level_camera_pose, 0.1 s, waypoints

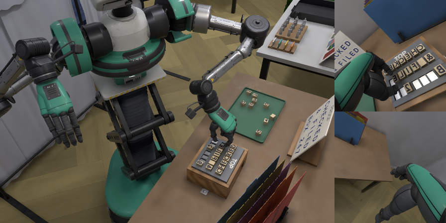R -291 589 561, 0 100 0, 48 0 -88, 96, tips 15 -12 123, 21 106 124, 4 106 125, -13 107 122, -28 104 102. L 152 834 692, -4 100 1, -85 -4 53, 14, tips 15 -26 124, 16 -67 125, 7 -44 68, -10 -41 58, -22 -40 53. Base. Camera 954, -3 70 72, 100 5 0
R427647390500600500548500412096t500500500i500500500m500500500r500500500l500500500 L538708423496600501415496553014t500500500i500500500m500500500r500500500l500500500 B500500500

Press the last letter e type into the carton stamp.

R428647390500600500548500412096 L536709425493600504415492553015m499500504r500500504l501500504
